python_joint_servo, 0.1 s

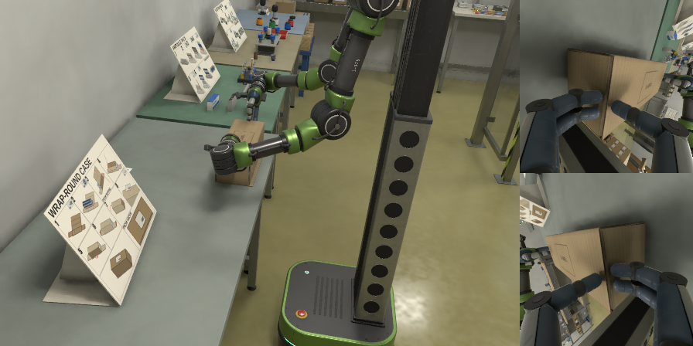R joints 22 6 70 82 -108 74, 460 -159 104, 3 73 -69, -2 -69 -73, 12, tips 0 -14 129, 12 14 130, -12 16 130. L joints 23 5 71 82 -108 74, 456 161 104, 4 -73 -69, 4 -68 73, 12, tips 0 15 129, 12 -14 130, -12 -15 130. Torso joints 803. Base. Camera 163 1673 908, 11 -87 -49, -98 -16 6
right.servo_j([0.382, 0.099, 1.230, 1.426, -1.887, 1.290])
right.gripper.move(0.012)
right.move_thumb(0.000, -0.014, 0.129)
right.move_index(0.012, 0.014, 0.130)
right.move_middle(-0.012, 0.016, 0.130)
left.servo_j([0.396, 0.084, 1.246, 1.430, -1.883, 1.298])
left.gripper.move(0.012)
left.move_thumb(0.000, 0.015, 0.129)
left.move_index(0.012, -0.014, 0.130)
left.move_middle(-0.012, -0.015, 0.130)
torso.move(0.803)
base.move(0.000, 0.000, 0.000)

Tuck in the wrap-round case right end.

right.servo_j([0.371, 0.100, 1.217, 1.424, -1.874, 1.283])
right.gripper.move(0.011)
right.move_thumb(0.000, -0.014, 0.130)
right.move_index(0.012, 0.014, 0.131)
right.move_middle(-0.012, 0.011, 0.130)
left.servo_j([0.387, 0.086, 1.232, 1.427, -1.871, 1.290])
left.gripper.move(0.011)
left.move_thumb(0.000, 0.014, 0.129)
left.move_middle(-0.012, -0.011, 0.131)
